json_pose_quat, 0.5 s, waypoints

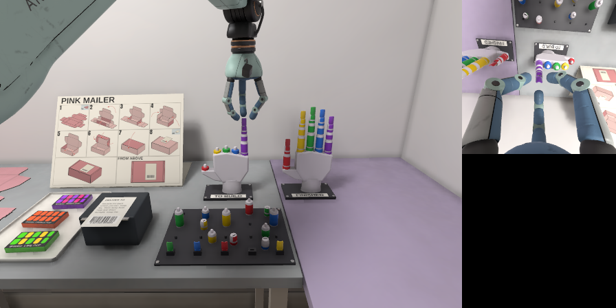R 611 60 239, 1 0 -100, -6 100 0, 30, tips 0 -23 146, 20 12 147, -20 11 146. Base. Camera -16 -276 400, 80 48 -36, 51 -86 -3
{"arm": {"position": [0.611, 0.060, 0.239], "rotation": [0.003, -0.028, 1.000, -0.001], "gripper": 0.030, "thumb": [0.000, -0.023, 0.146], "index": [0.020, 0.012, 0.147], "middle": [-0.020, 0.011, 0.146]}, "base": [0.000, 0.000, 0.000]}

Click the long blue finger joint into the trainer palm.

{"arm": {"position": [0.561, 0.023, 0.237], "rotation": [0.004, 0.041, 0.999, -0.001], "gripper": 0.031, "middle": [-0.021, 0.011, 0.147]}}
